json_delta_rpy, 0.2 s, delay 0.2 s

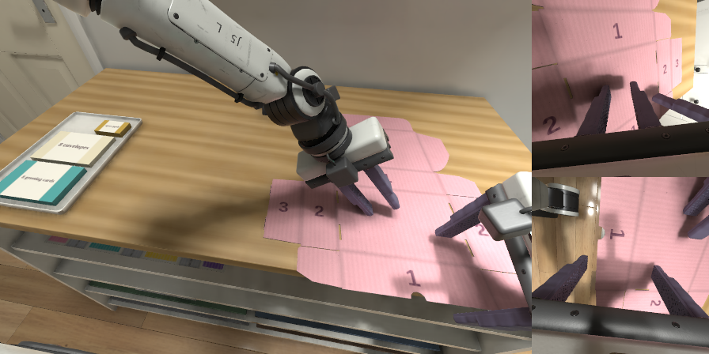R 326 -236 30, 17 0 -99, 99 1 17, 110. L 432 -143 29, 3 -66 -75, 0 -75 66, 34. Base. Head 10 48. Camera 147 14 382, 66 12 -74, 17 -98 0

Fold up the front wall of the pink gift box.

{"right": {"position": {"x": -0.4, "y": 0.5, "z": -0.2}}, "left": {"grip": 0.28}}
